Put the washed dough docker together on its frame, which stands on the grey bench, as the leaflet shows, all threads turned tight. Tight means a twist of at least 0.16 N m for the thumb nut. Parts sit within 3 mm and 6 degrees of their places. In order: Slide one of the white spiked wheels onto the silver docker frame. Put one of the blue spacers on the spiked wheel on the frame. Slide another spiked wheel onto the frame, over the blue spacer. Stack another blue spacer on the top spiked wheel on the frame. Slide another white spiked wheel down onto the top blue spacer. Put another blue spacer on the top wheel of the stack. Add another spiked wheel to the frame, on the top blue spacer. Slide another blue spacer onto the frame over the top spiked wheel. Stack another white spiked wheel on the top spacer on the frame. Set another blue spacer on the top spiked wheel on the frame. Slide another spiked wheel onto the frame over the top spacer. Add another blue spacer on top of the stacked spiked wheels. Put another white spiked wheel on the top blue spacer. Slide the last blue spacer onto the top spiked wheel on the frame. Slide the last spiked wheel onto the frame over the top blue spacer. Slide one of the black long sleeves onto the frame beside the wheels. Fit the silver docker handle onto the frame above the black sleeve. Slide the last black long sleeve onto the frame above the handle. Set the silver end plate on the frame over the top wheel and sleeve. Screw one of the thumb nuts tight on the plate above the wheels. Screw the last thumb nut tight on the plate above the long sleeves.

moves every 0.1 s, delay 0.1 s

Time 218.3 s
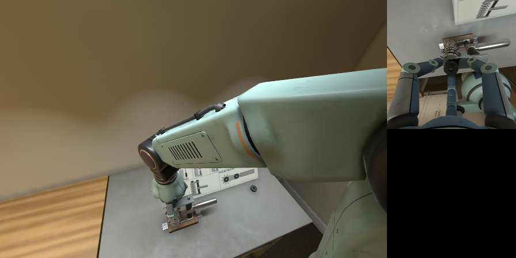C539 R482623305500600500593500463038t500472646i524513646m477514646e539512261

R500499500500478500500m499500501
R500500500500457500500
R499500500500447500500
R499500500500446500500
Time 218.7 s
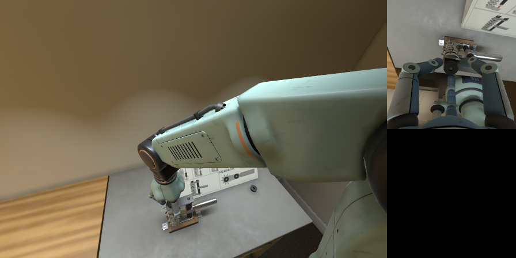C539 R482623305500600500600500505039t500472646i524514647m476514647e539512261

R500500500500445501500
R501500500499446501500
R500500500499446500500
R500500500500445500500
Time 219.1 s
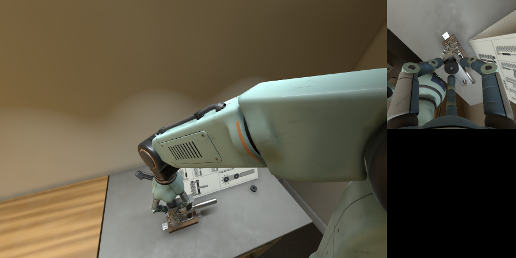C539 R482622305500600500565500576039t500472646i524514647m476514647e539512261

R500500500500445501500
R500500500500446501500
R500500500500446500500
R500500500500446500500
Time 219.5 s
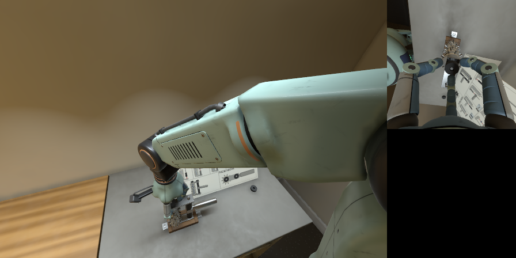C539 R481622305500600500489500599039t500472646i524514647m476514647e539512261

R500500500500445500500
R500499500500446500500
R500499500500445500500
R500500500499446500500
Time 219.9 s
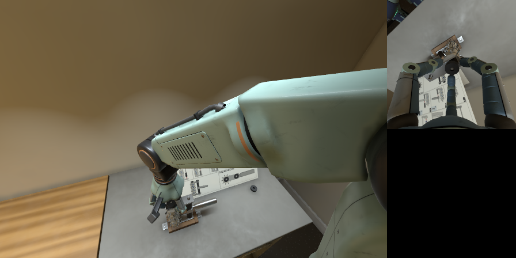C539 R481622305500600500420500560039t500472646i524514647m476514647e539512261

R500500500499446500500
R500500500500449500500
R500500500500468501500
R500500500500488500500
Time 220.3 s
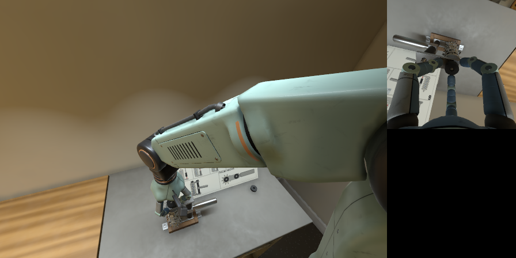C539 R482622305500600500401500490039t500472646i524514647m476514647e539512261

hold
hold
Rt500505501i495497500m506497500
Rt500511501i489494500m511494500
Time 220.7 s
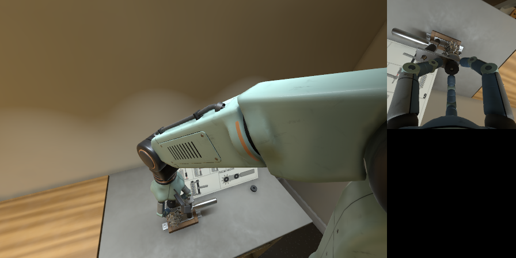C539 R482622305500600500401500485039t500472646i524513647m476514647e539512261

Rt500511501m511494500
Rt500504499i497499499m503499499
Rt500503497i494497496m507496495
Rt500509494i487493492m514492491
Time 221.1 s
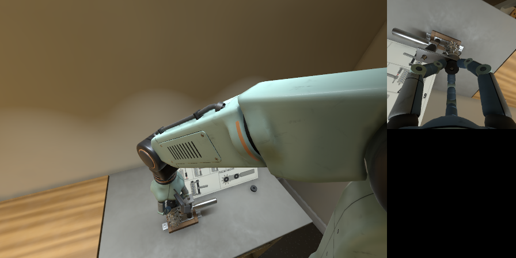C539 R482622305500600500401500485025t500480647i518510647m482511647e539512261

Rt500515492i480488487m521488487
hold
R500499500500504500500i480489488
R499500500500523500500
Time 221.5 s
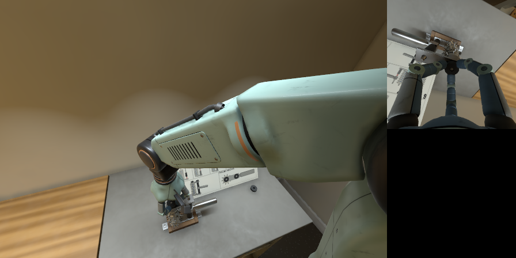C539 R482622305501600500401500486022t500481646i517509646m483509646e539512261

R499500500500543500500t500511495i483491491m517492491
R499500500500552500500t500509496i486493493m514494493
R499500499500554500500t500510495i484492492m516493492
R500500499501555500500t500512494i482491490m518491490
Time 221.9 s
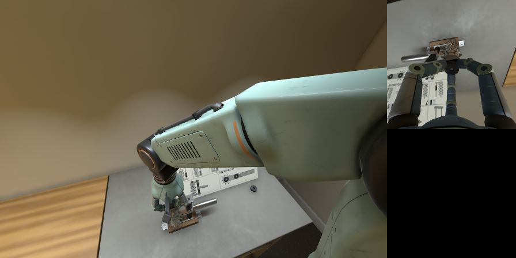C539 R481623305500600500411500546023t500481646i517509646m483509646e538512261

R500500500501555500500t500514493i480490489m520490489
R500500500500555500500
R499500500500555500500
R499500500500555499500
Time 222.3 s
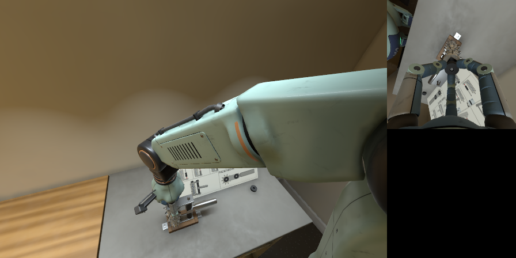C539 R481623305500600500473500596022t500481645i517509646m483509646e539512261

R500500500500552499500
R500500500500543500500
R500500500500533500500t500508496i485495493m512492494
R500500500500528500500t500510495i482496491m512488492
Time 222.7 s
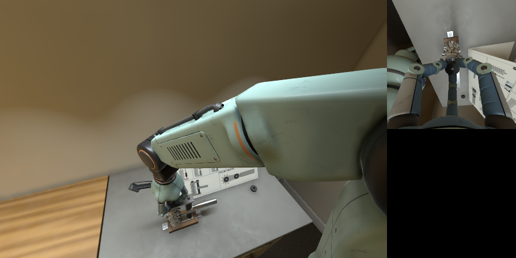C539 R481623305500600500541500591023t500481645i519506646m486512646e539512261

R500500500500527500500t500509496i483500493m509488494
R500500500500527500500t500510495i481500492m511485492
R500499500500527500500t500511495i478501491m512482490
R501499500500527499500t500513494i476501490m513480489
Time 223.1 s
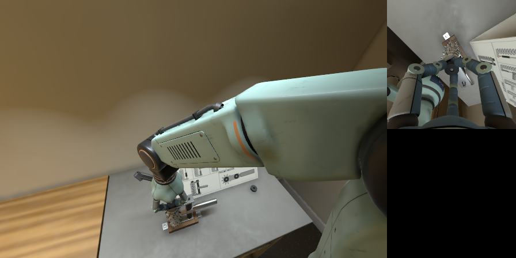C539 R481623305500600499577501564022t500482645i519503645m486515646e539512261

R501500500501525499500i476502490m513478489
R500500500501516500500i476504490
Rm512477488
Ri476506490m512475488
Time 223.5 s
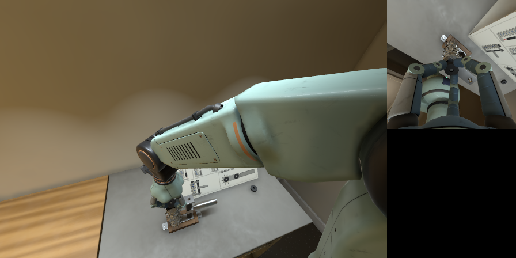C539 R481623305500600500590500545022t500482645i518503644m486515646e538512261

R501499500500501500500
Rt501510496i481502493m511482491
Rt500503499i494500498m504494498
Rt500499500i501501500m499501500
R500500500t500497500i502502500m497501500
Rt500495500i503504500m495502500
Rt500487500i510510501m486503500
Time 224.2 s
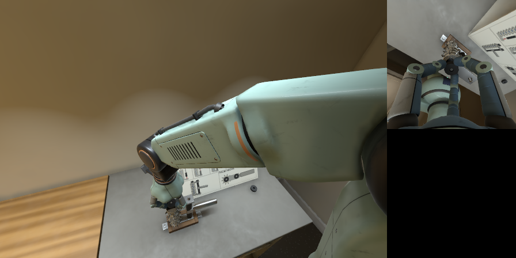C539 R481623305500600500590500544027t500479646i521503645m485516646e539512261

Rt500489501i512512501m488502501
Ri508512502m491500501
Ri502506501
Ri498503500m498499500
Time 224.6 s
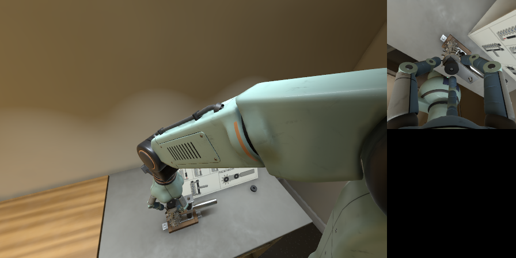C539 R481623305500600500590500544049t500468646i530514646m473518647e539512261

Ri498500500
hold
R500499500
R500492500
R502485500500499500500
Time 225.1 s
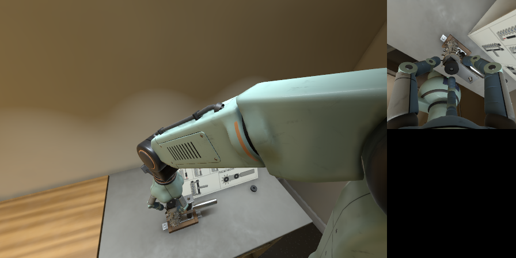C539 R481622305500600500590500544050t500467646i529516647m472517647e539512261

R515484503500492500500
R530487507499483500500
R542497510499477500500
R548506513500474500500
